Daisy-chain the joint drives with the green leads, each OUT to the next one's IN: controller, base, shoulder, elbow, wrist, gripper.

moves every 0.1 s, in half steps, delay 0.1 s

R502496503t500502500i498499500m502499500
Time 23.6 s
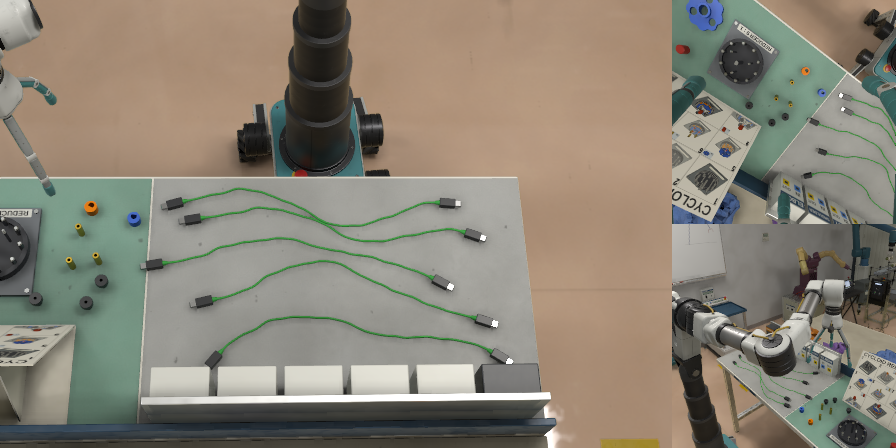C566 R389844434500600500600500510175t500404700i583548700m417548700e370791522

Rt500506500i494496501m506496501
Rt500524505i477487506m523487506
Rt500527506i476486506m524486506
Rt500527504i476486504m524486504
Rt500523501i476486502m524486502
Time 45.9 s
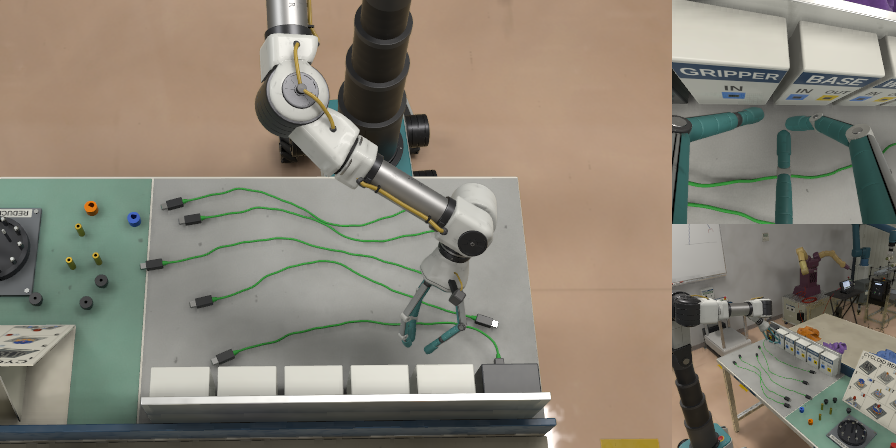C566 R554916376473582450412500548019t500469699i508504700m493504699e499816443

R348492505500536500500
R347490504500536500500
R347492504501538502500
R347498504501538502500
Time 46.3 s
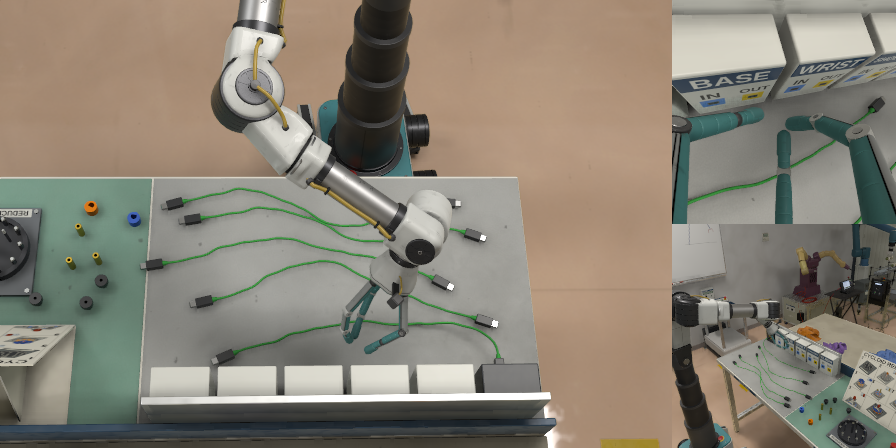C566 R528915377463582456424501565019t500469699i508504700m493504699e482814443

R347508504501536502500
R348520505501536502500e427502522
R349534504500534500500
R356544503500532500500
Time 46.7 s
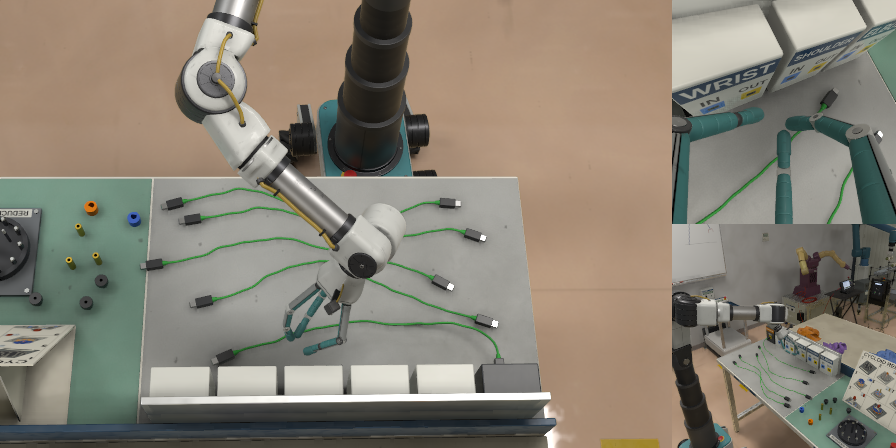C566 R499917378454582467441500581019t500469699i508504700m493504699e469814446

R366552504500530500500
R382552503500526500500
R409542505500520500500
R436528502500514500500
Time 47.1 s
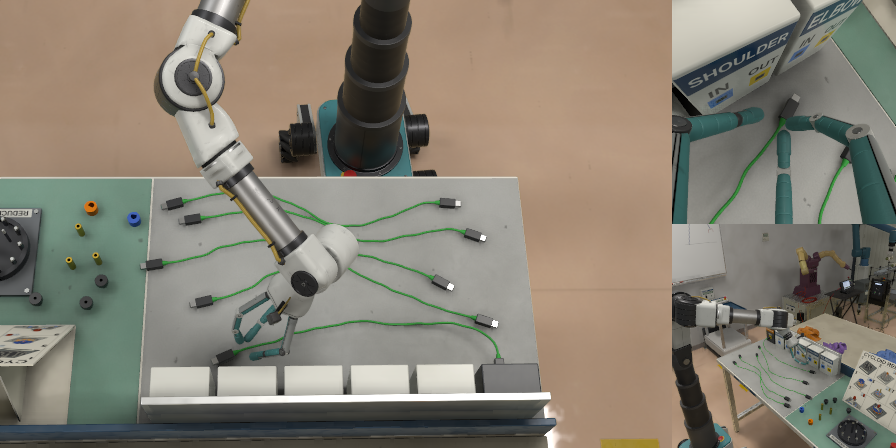C566 R476925379449582475456500590019t500469699i508504700m493504699e460817450

R463514504
hold
hold
R501498502
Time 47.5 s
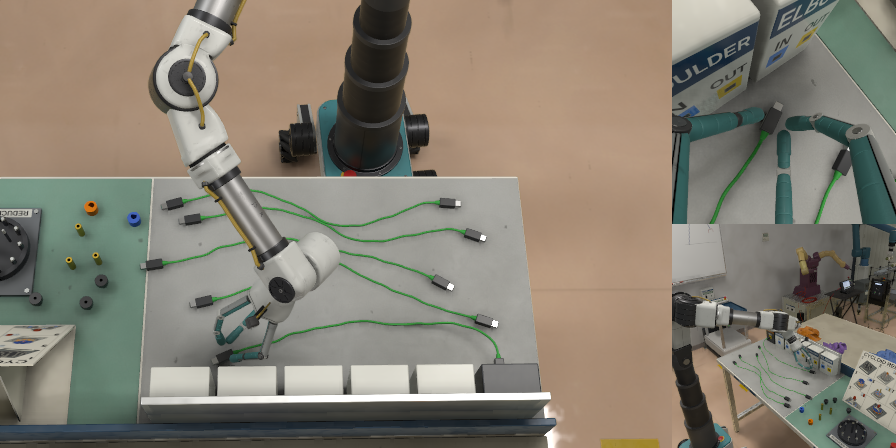C566 R470928379448582477460500592019t500469699i508504700m493504699e458819452

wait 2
R500512500
R496526498498498501500
R493538497
R494538499
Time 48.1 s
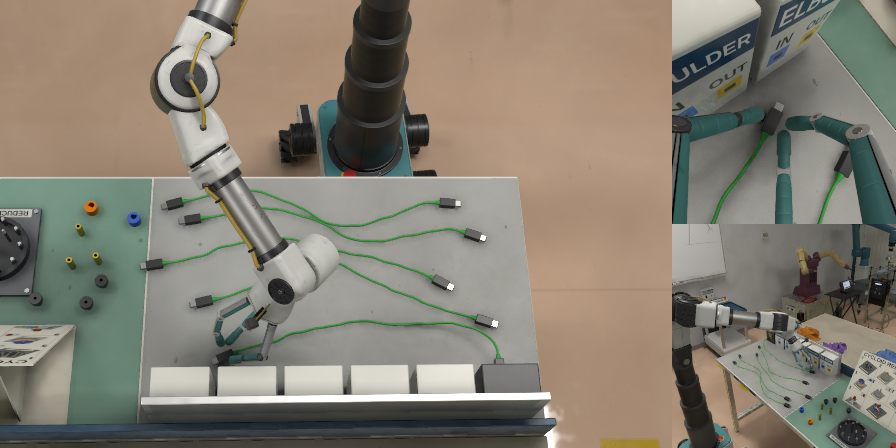C566 R469930378448582477459500591019t500469699i508504700m493504699e458820452

R497534499500498500500
R501528502
R501518502
hold
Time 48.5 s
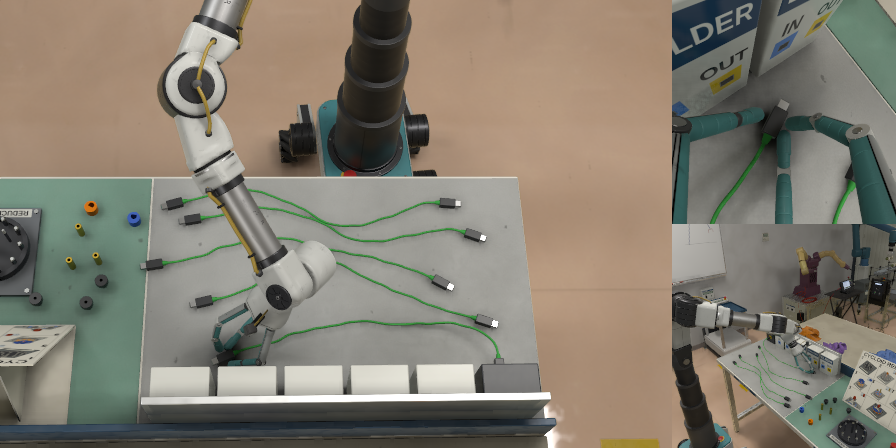C566 R468937378448582477459500591019t500469699i508504700m493504699e461824452

Rm498501501
Rm495501502
Rm493502502
Rm491502503
Rt500505500i495497500m502498501
hold
